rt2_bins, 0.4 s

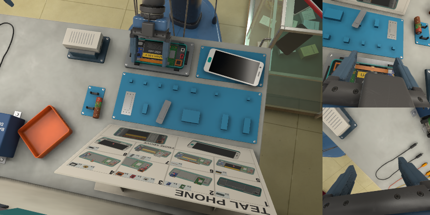R 520 -271 1047, 8 5 -100, 97 -25 7, 94. L 426 120 894, 71 16 -69, 22 -97 0, 83. Base. Camera 697 357 1620, -20 -19 -96, -41 91 -9

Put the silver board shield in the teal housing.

0 128 128 128 128 128 128 0 191 122 131 125 138 128 152 128 128 128
